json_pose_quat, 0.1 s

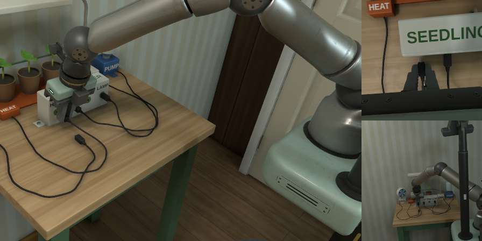R 570 454 828, 25 0 -97, 3 -100 0, 13. Camera -85 917 1390, 46 -69 -56, -74 -64 18
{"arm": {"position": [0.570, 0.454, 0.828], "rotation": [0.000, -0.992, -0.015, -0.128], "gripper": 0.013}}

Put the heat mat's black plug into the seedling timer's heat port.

{"arm": {"position": [0.578, 0.454, 0.829], "gripper": 0.000}}
